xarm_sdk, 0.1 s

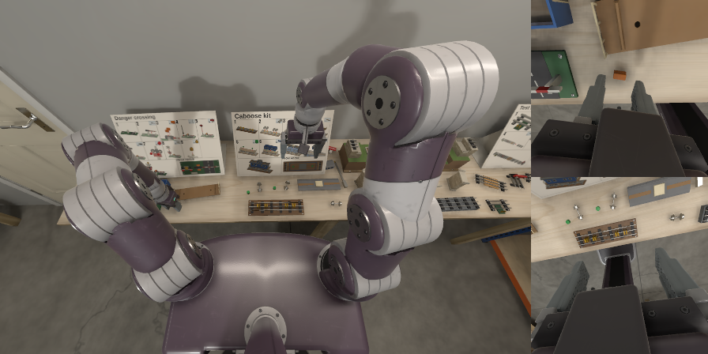R 399 -107 328, 0 0 -100, 0 -100 0, 94. L 330 391 38, 0 0 -100, -19 -98 0, 38. Base. Head 0 60. Camera 8 1 859, 50 0 -87, 0 -100 0
right.set_servo_cartesian([399.2, -106.7, 327.9, 179.9, 0.1, 0.0])
right.set_gripper_position(850)
left.set_servo_cartesian([330.1, 390.7, 38.4, 179.9, 0.1, -11.1])
left.set_gripper_position(346)
base.move(0.0, 0.0, 0.0)
head.move(0.1, 60.2)

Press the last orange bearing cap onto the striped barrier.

right.set_servo_cartesian([399.4, -106.4, 327.9, 180.0, 0.0, 0.0])
left.set_servo_cartesian([331.2, 390.7, 24.4, 179.8, 0.2, -10.6])
head.move(0.2, 60.1)
